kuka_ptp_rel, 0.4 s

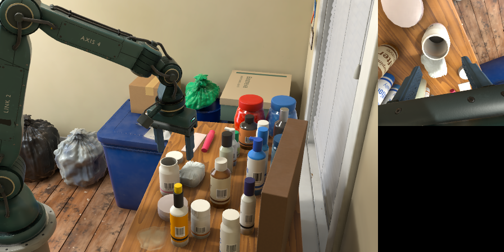R joints 20 12 112 -6 52 -42, 381 -113 104, 8 4 -100, -46 89 0, 72. Camera -82 -863 656, 49 73 -48, 83 -56 -1

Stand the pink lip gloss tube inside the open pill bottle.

PTP_REL {A1 -1.26, A2 6.58, A3 -3.09, A4 -13.08, A5 -15.95, A6 2.32}
GRIP(32.8)
